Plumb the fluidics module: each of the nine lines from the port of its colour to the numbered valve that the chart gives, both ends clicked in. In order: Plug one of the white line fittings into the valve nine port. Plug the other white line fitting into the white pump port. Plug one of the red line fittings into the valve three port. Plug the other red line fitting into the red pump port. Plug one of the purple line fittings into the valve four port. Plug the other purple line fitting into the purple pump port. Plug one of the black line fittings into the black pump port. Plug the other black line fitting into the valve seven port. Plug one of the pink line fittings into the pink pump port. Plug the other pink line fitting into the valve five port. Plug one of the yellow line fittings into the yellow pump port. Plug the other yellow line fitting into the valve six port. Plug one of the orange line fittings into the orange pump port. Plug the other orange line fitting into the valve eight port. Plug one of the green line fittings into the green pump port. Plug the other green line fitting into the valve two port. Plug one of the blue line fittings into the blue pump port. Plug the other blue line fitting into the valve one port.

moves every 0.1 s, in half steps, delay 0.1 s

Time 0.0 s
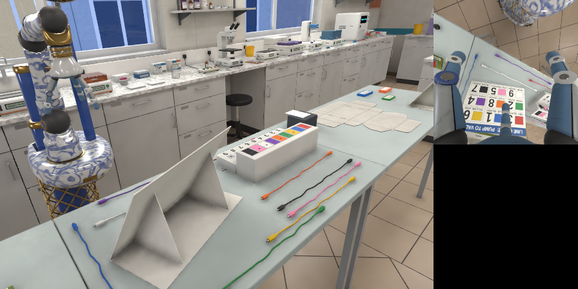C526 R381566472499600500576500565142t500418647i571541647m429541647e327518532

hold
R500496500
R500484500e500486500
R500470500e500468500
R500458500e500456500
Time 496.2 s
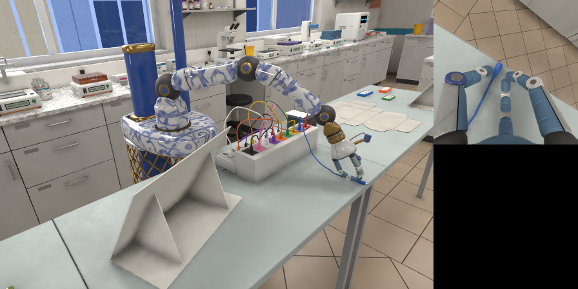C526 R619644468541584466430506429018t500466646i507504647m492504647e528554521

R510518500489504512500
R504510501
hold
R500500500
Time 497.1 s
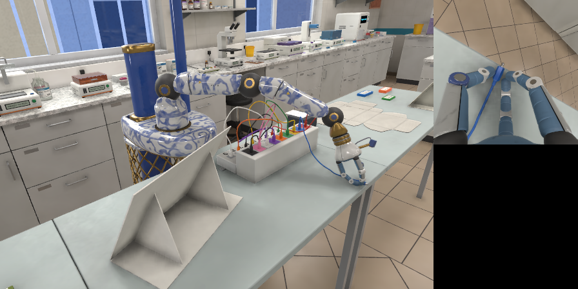C526 R621648467532585458428494431014t500471647i508504647m494504647e529568522

Rt500511501
Rt500513499
Rt500516497m501500499
Rt500521492m502498498
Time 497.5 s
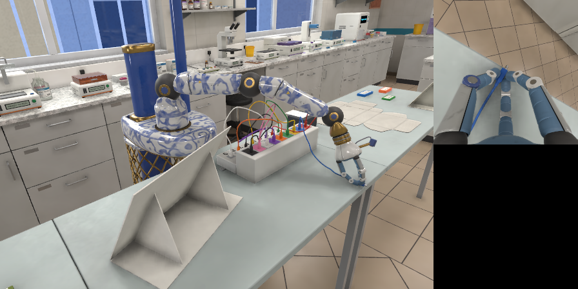C526 R621648468533585459428494431009t500481651i508504647m492505648e529568523

Rt500526486i499499499m502496496
Ri498496498m501491496
Rt500517488i496491496m501485495
Rt500509491i495488495m504483495
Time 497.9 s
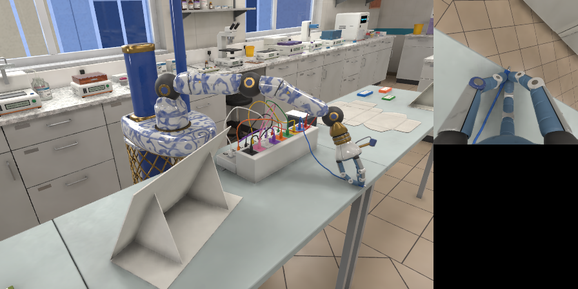C526 R621647467533585458428494431003t500497645i509508648m493512647e529568523

Rt500503495i496492497m505482495
Rt500498498i497495498
hold
hold
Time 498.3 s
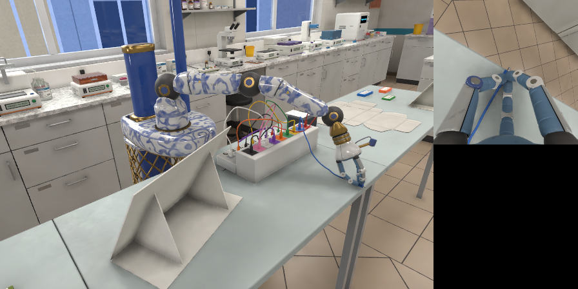C526 R621647467533585458428494431002t500493643i508503647m493508647e529568522

Rt500500504i498503500m500495499
Rt500506502m500493499
Rt500508502i498505501m500492499
Rt500502501i499501500m500489497
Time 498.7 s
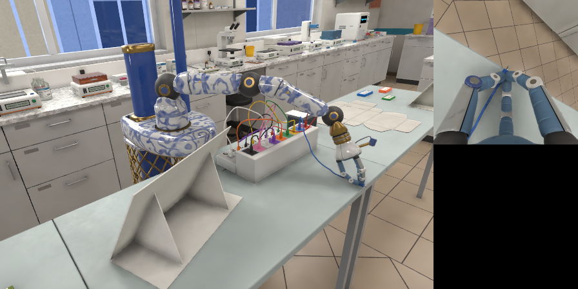C526 R621647468533585458428494431002t500491646i507504647m493507647e529567523

Rt500491498m501485495
Rt500491498i500498499m503483493
Rt500491498m505483492
Rt500491498m505486493
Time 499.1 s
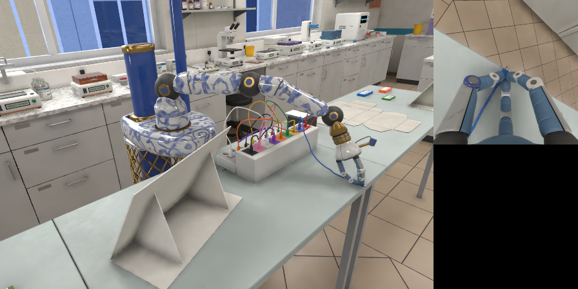C526 R621647467533585458428494431004t500487645i507505647m492503647e529567522

Rt500490497m506490494
Rt500490497m505495497
hold
Rt500494505m494513507
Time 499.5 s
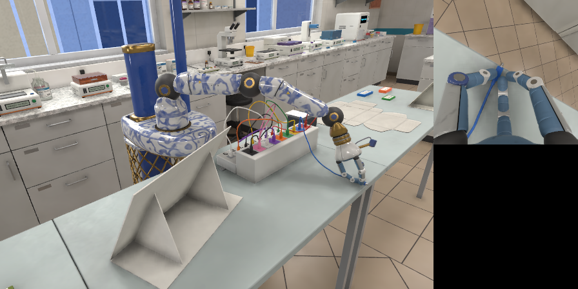C526 R621648467533585459428494431012t500473642i508505647m498495642e529568522

Rt500498506m491520508
Rt500497505i499499500m493514506
Rt500499501m497503502
Rt500499499m497496500
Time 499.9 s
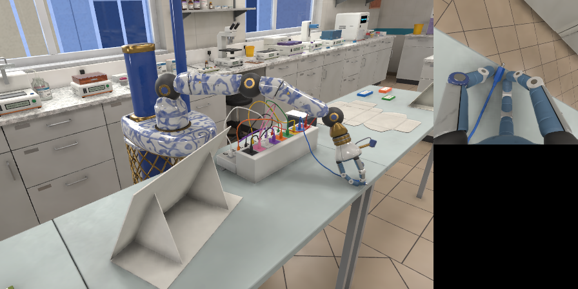C526 R621648467533585458428494431019t500468647i508505647m493509647e529568522

Rt500499498m497492499
Rm498491498
R504500503t500499500m500494498
R507500506498498502500t500500501m502498499
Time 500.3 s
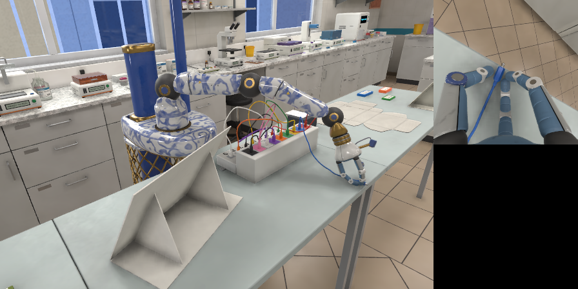C526 R621648467532585458428494431017t500467646i507504647m492502646e529568522

R507500504m502503501
R504500503500498502500m501504501
hold
R500500500t500500499
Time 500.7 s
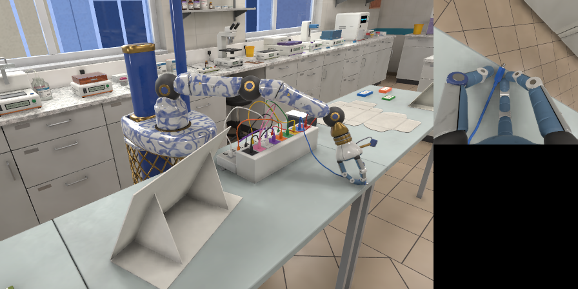C526 R622648468532585458429493430016t500468647i507504647m493502646e529571522

hold
Rt500503499
Rt500502502
Rt500502502
